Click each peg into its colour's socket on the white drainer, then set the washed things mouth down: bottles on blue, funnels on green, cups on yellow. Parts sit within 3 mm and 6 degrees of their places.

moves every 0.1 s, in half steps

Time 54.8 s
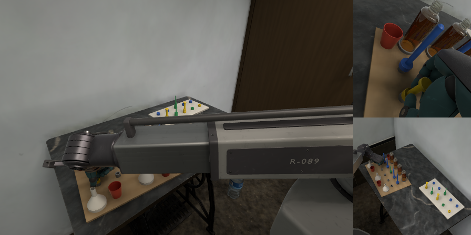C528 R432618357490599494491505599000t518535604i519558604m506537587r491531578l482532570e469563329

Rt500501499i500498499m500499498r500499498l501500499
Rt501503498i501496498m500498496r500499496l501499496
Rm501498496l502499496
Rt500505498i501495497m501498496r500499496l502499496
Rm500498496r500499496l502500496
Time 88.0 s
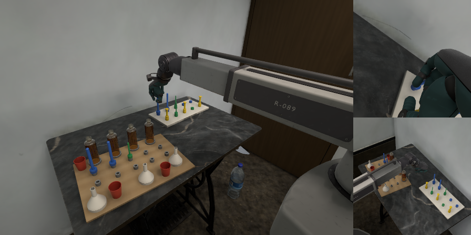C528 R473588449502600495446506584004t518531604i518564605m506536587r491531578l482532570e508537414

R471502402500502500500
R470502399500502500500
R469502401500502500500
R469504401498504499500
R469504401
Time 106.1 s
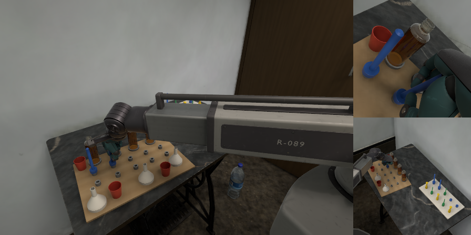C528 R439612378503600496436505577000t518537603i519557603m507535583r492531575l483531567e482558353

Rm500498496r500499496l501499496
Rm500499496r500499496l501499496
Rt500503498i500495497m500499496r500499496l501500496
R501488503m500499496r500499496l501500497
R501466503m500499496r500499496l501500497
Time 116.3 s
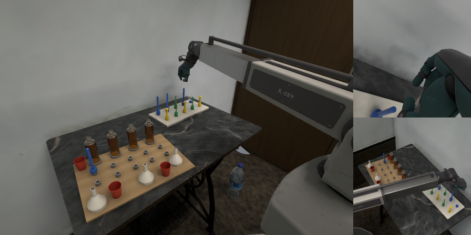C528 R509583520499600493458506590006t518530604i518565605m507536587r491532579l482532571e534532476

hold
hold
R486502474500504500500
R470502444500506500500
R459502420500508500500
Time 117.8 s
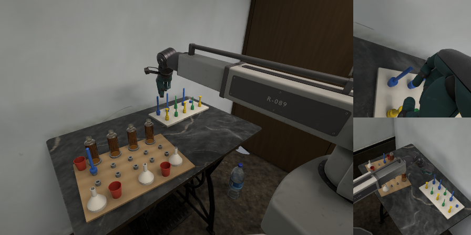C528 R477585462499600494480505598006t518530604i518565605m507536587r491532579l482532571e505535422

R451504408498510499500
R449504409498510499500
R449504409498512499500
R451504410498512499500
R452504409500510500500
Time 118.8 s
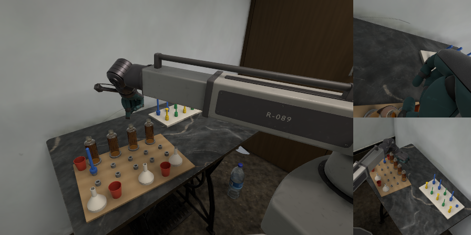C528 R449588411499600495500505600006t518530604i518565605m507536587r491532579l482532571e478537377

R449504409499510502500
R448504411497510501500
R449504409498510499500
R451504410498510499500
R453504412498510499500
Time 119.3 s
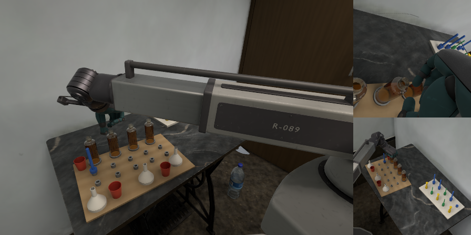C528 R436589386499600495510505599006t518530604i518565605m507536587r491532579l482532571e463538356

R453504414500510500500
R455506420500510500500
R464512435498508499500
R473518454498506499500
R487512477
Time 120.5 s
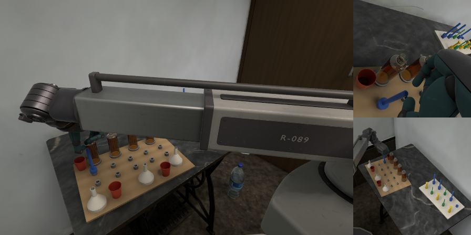C528 R425593368499600495517505598006t518530604i518565605m507536587r491532579l482532571e450541338

hold
hold
R501526503
R499552502
R499562502
R501558503
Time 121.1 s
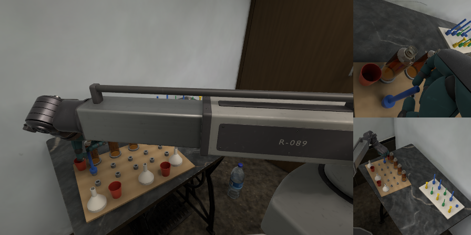C528 R425602368499600495518505598006t518530604i518565605m507536587r491532579l482532571e450549339

R501548503
R501538503
R499530502
R499522502
R499512502
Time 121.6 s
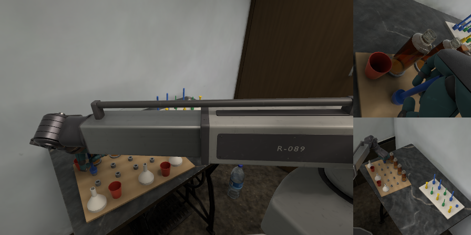C528 R425612368499600495517505598006t518530604i518565605m507536587r491532579l482532571e449557339

hold
hold
Rt500502500i500498500
Rt500505500i501495499
hold
Ri501495499
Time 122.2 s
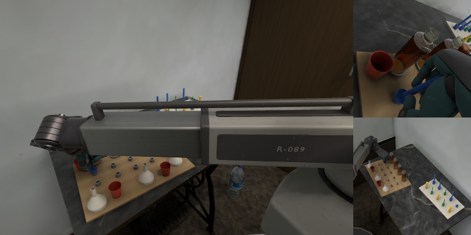C528 R425612368499600495517505598000t518534604i519561604m507536587r491532579l482532571e449558339

Rt500502500i500496499
Rt500502500i500496499
Rt500502500i500496499
Rt500500499i500499500
Rt500502497i500497498m500499497r500499496l501499498
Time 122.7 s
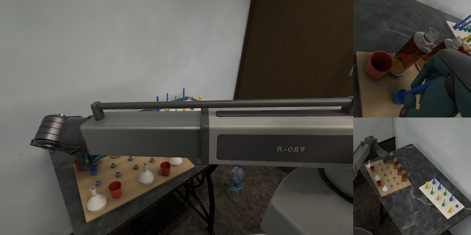C528 R425612368499600495517505598000t518535604i519558604m507536587r491531579l482532570e449558339

Rt501503497i501496497m500498496l501499496
Rt500504498i501495497m500498496r500499496l502499496
Rt500504499m500498496r500499496l502499496
Rm500498496r500499496l502500496
Rm500499496r500499496l501499496
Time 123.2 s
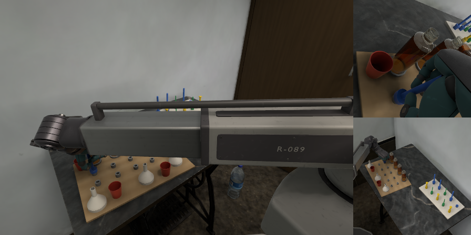C528 R425612368499600495517505598000t518537604i519557603m507533580r491530573l484531564e449558339

Rm500499496r500499496l501499496
R501496503m500499496r500499496l500499496
R501476503m500499496r500499496
R502452504m500499496r500499496l500501498
R511430517m500499496r500500496
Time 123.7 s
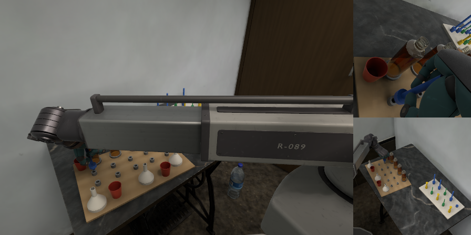C528 R425605368499600495517505598000t518537604i519557603m507532574r492528568l483530558e449553339

R520418532500498500500
R533418552500496500500m500500497r500500496l500501499
R542426568500496500500
R546430576500496500500
R547436578500496500500m500501498r500501497
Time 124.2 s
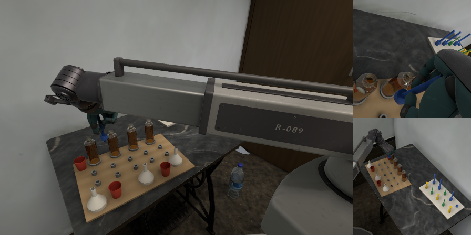C528 R435584384499600495514505599000t518537604i519557603m507532571r492528565l483531556e459536351

R550450583500494500500
R554464588500494500500
R557478592500494500500
R557488595500494500500
R560496594501496498500
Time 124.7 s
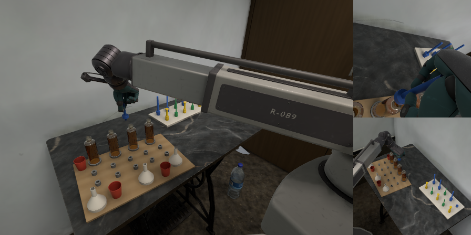C528 R450577408499600494508506599000t518537604i519557603m507532570r492529564l483531556e473528371

R561500597503496499500
R559500596502494501500
R558500593500494500500
R558500593500494500500
R559500596503494499500
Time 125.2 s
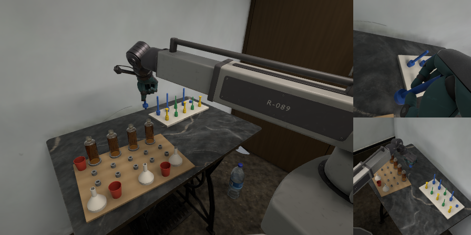C528 R466577434500600494503506600000t518537604i519557603m507532570r492529564l483531556e488528392

R559500596503494499500
R560500594500494500500
R560500594500494500500
R559500596502496501500
R557500595502496501500
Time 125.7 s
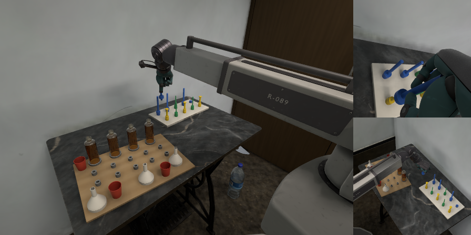C528 R482577459500600494498506600000t518537604i519557603m507532570r492529564l483531556e502528414

R558500593501494498500
R560500594501494498500
R562500596500494500500
R560500594502494501500
R559500596502494501500
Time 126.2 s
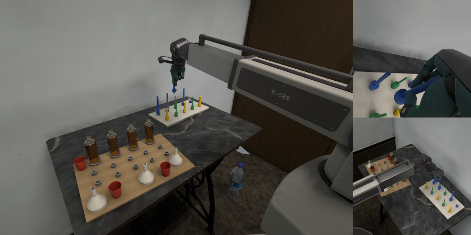C528 R498578485500600495492505599000t518537604i519557603m507532570r492529564l483531556e516528437

R560500594500494500500
R560500594500494500500
R558500593502496501500
R558504593503496499500
R554520588501494498500
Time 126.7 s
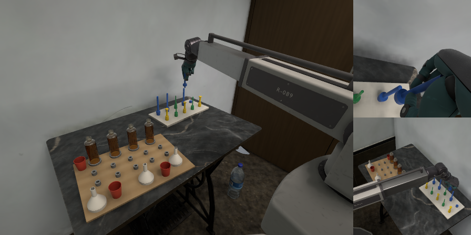C528 R514578510501600495487505599000t518537604i519557603m507532570r492529564l483531556e530528460

R550542581500494500500
R542568568502496501500
R534586554
R526588541500498500500
R519578529500498500500
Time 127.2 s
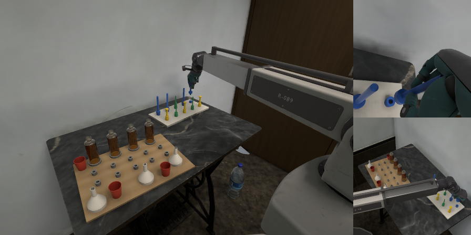C528 R523598525501600494483506598000t518537604i519557603m507532570r492529564l483531556e539544477

R511560517
R504546508
R503526502
R502508501
hold
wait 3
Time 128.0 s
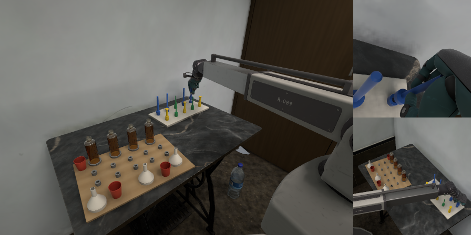C528 R524606527501600495483505598000t518537604i519557603m507532570r492529564l483531556e540553479

R499498497
hold
hold
hold
R501500503498500503500
R501502503493500507500
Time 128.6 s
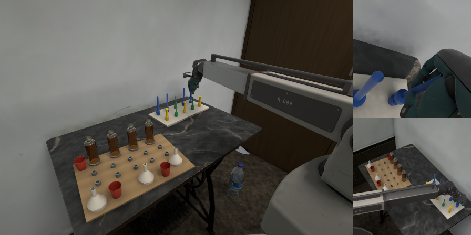C528 R524606526500600494483506598000t518537604i519557603m507532570r492529564l483531556e540553479

R502504504
R502506501
R500508500
R500510500
R502512501502500501500
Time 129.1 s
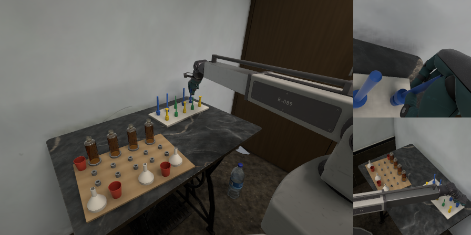C528 R524608527498600492483508598000t518537604i519557603m507532570r492529564l483531556e541554480

R502514501
R500512500503500499500
hold
hold
R502508501
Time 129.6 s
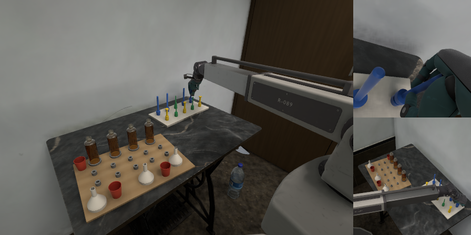C528 R524609527497600494483506598000t518537603i519557603m507532570r492529564l483531556e541556479

Rt500504498i501495498r500500499
R502514501i501494498
R500520500i501494497
R500522500t500504498
R502526501
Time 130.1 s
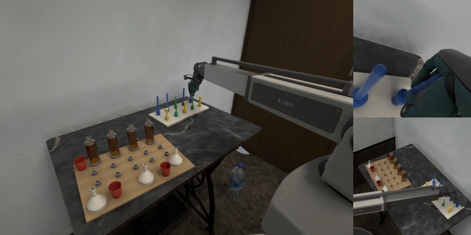C528 R524610527497600494483506598000t518538603i519557603m507533570r492529564l483531556e542557479

R502530501
R500530500
R499524502
R501522503t500503498i500496499
R501512503t500501500i500499500r500500499
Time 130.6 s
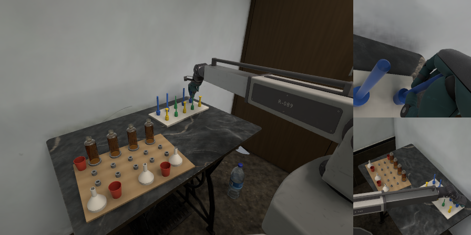C528 R524612527497600494483506598000t518537603i519556601m507532570r492529564l483531556e541558480

R502502501t500499500i500501500r500500499l500500499
R502496501r499500500l500500499
R501494503t500499500r499500500l500500501
R502492501t500499500i500501501r500500501l500500501
Rt500497501i499503501m500500501
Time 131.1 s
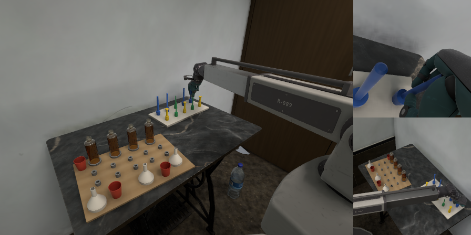C528 R524611527498600493483506598000t518535604i519558602m507533570r492529564l482531556e542557479

R502496501t500493501i499507502m500500503r500500503l501499504
Rt500494501i499506502m500502511r500499506l500500508
Rt499497500m500501507r499501509l500499508
Rt500500499m500500508l500501508
Rm499501506r500502505
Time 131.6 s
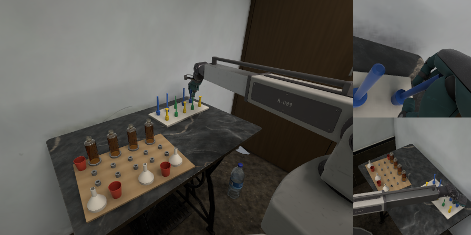C528 R524610527498600493483506598005t517529604i518565604m507533579r491529573l482530565e542556480

Ri500500501r500501503l500502504
Rm500501503r500501503l500501502
Rm500501503l500501502
Rm500501503l500501502
Rl500500502
Rm500502501
Rm500501501
R503494499m500501501l500500501
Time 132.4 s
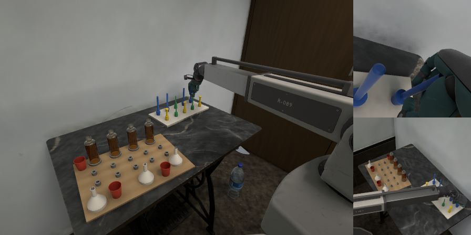C528 R524610527498600493483506598006t518530604i518565605m506536586r491531578l482532570e542556479

R504484501
R504458501
R502424501
R497410486500494500500t499497500i499503500
R494418462499484502500
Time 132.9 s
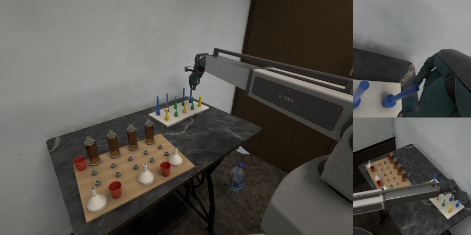C528 R524596526498600494481506598007t518529604i518566605m506536587r491531578l482532570e542544478

R488446437499476502500
R483480417499468502500
R480504403499462502500
R481512401498460503500
R479512400498460503500
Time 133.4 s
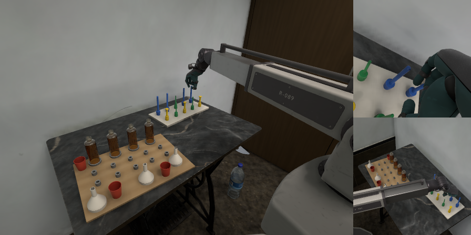C528 R520590503498600493453505588011t517527604i517568605m506536587r491531578l482532570e546539461

R480512403498460503500
R479514400498460503500
R481514401496460502500
R481512401496460502500
R478512402496462502500
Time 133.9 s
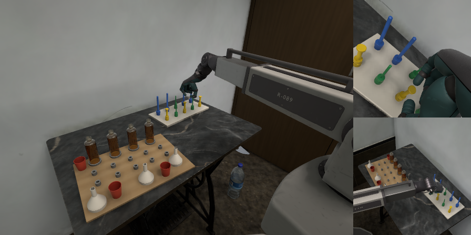C528 R515593477499600492424505565011t517527604i517568605m506536587r491531578l482532570e548542442

R479512400496460502500
R479512400496460502500
R480512403496460502500
R478512402497460501500
R479514400497460501500
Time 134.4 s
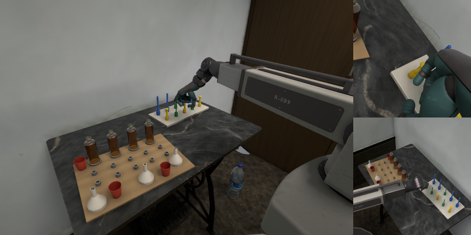C528 R509596450502600491406505534011t517527604i517568605m506536587r491531578l482532570e546545426

R480514403496462502500
R480512403494462501500
R480512403494460501500
R479512400496460499500
R479512400496460499500
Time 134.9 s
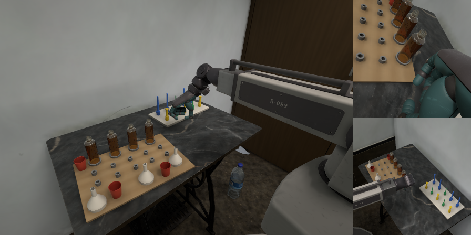C528 R503599423505599490400505498011t517527604i517568605m506536587r491531578l482532570e542547411

R480512403496460499500
R480512403494460501500
R480512403494462501500
R481512406496464499500
R482514419497468501500
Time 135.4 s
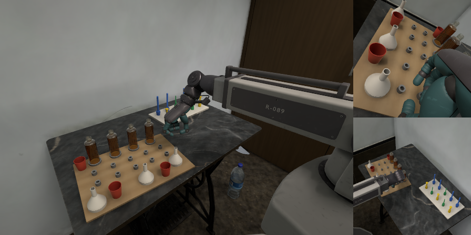C528 R498602396509599490407504463011t517527604i517568605m506536587r491531578l482532570e534550396

R485518435497472501500
R491518456497482501500
R496510481498492499500
hold
hold
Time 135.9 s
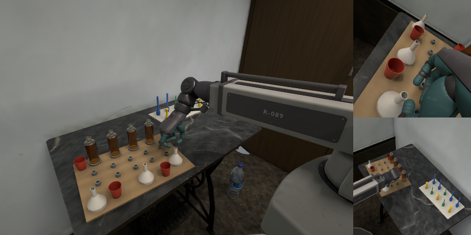C528 R496605386510599490414504450011t517527604i517568605m506536587r491531578l482532570e530552390

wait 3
R502498504
hold
R501500503
hold
R501500503
R501502503
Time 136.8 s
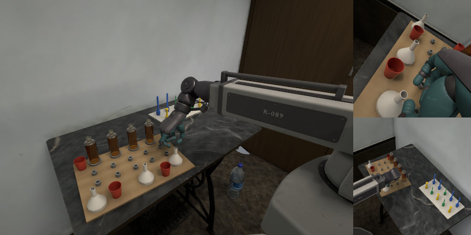C528 R496605386510599490413504450011t517527604i517568605m506536587r491531578l482532570e530552390

R504520501
R508538498
R508538496
R505530496
R504516498
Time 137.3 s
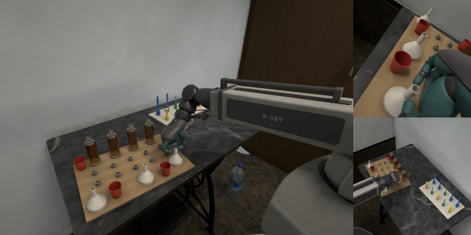C528 R497613385510599490413504450011t517527604i517568605m506536587r491531578l482532570e531559389

R502504501
hold
Rt500503500i500497499
Rt501505500i501495499
hold
Rt500503500i500496500
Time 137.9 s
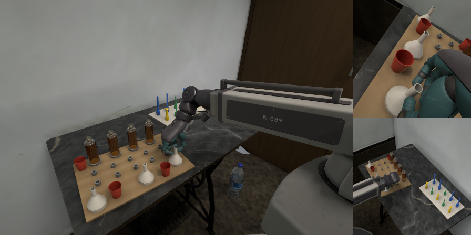C528 R497613385510599490413504450004t518531604i518564604m506536587r491531578l482532570e531559389

Rt500502500i501496500
Rt500502500i501496499
Rt500502500i501495499
Rt500503500i500495499
Rt500501500i499500500
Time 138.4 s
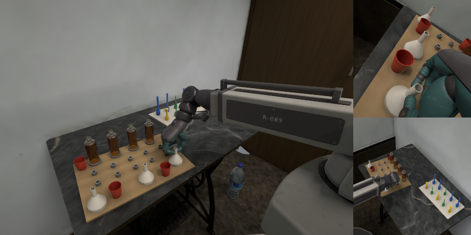C528 R497613385510599490413504450000t517534604i519558604m506536587r491531578l482532570e531559389

Rt500502499i500499499m500499498r500500498l501500499
Rt501503498i501497498m500498496r500499496l501499496
Rm500498496l502499496
Rt500503498i501495497m500498496r500499496l502499496
Rm500498496r500499496l501500496
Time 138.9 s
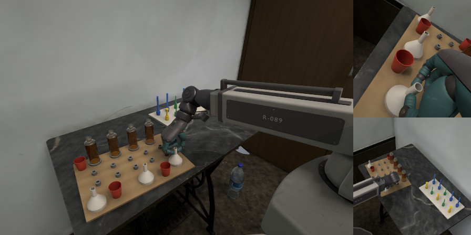C528 R497613385510599490413504450000t518535604i519559604m506534582r492530574l483531565e531559389

Rm500498496r500499496l501499496
Ri501495498m500499496r500499496l501500497
Rm500499496r500499496l501500497
R501488503
R500466507499502502500m500500497r500499496
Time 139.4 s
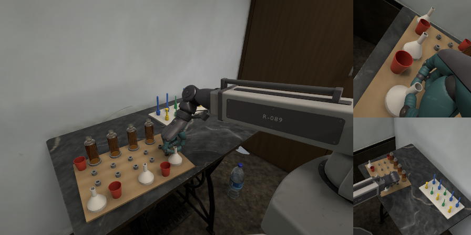C528 R497611385510599490413504450000t518536604i519559604m507532577r492529569l484531560e531558389

R501450527499508502500
R503450562498518499500m500500497r500500497l500500499
R503458590498528499500
R503468605500534500500
R502474609502536501500
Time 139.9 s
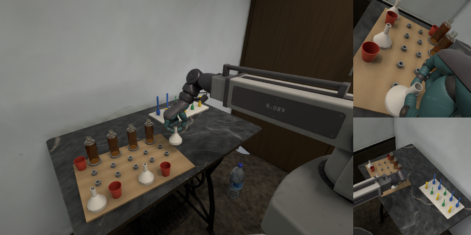C528 R497600405507599487404503471000t518536604i519559604m507532573r492528567l483531558e534549401

R503474612502536501500
R503474612501536498500
R503474612501536498500
R503474612502536501500
R503474612502536501500
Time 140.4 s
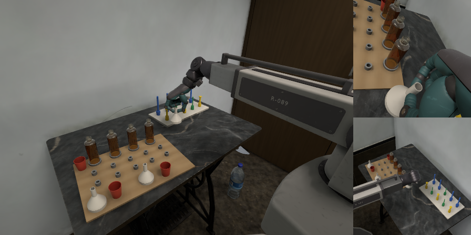C528 R498592435503599485400503504000t518536604i519559604m507532573r492528567l483531558e537543421

R503474612501536498500
R503474612501536498500
R501476611502536501500
R501476611502536501500
R502478606503534499500
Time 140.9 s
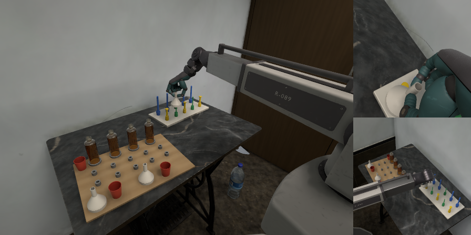C528 R498585465498599485407504536000t518536604i519559604m507532573r492528567l483531558e537537441

R504484596503532499500
R503502572502524501500
R500524543502514501500
R500528522503508499500
R500516507
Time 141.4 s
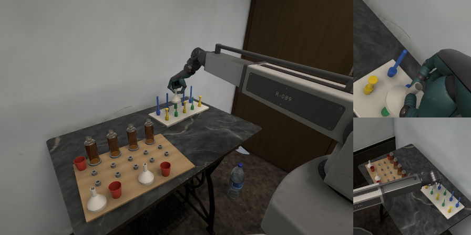C528 R499588478496599486414504550000t518536604i519559604m507532573r492528567l483531558e537538451

R501504503500500500500
hold
hold
R502520501
R502544501499500502500
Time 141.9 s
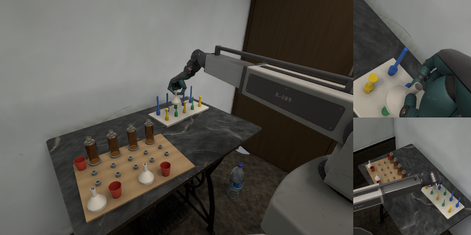C528 R499591478496599486413504550000t518536604i519559604m507532573r492528567l483531558e537540451

R502560501
R502566501
R502562501
R502552501
R503540499
